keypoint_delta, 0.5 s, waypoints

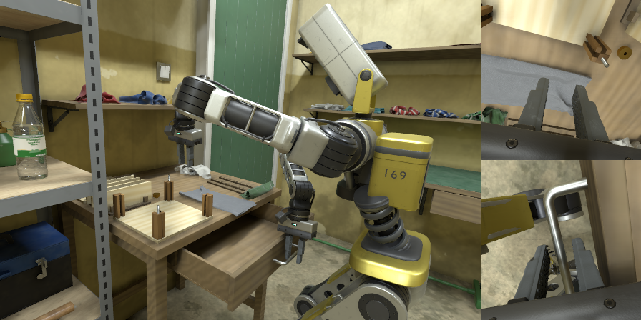R 192 467 755, -5 98 -19, -81 7 59, 27. L -175 220 906, 1 99 16, -83 -9 55, 28. Base. Camera 1182, 1 22 98, 100 -6 0

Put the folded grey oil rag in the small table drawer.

R504405530491502504495499509 L500500500 B500500500
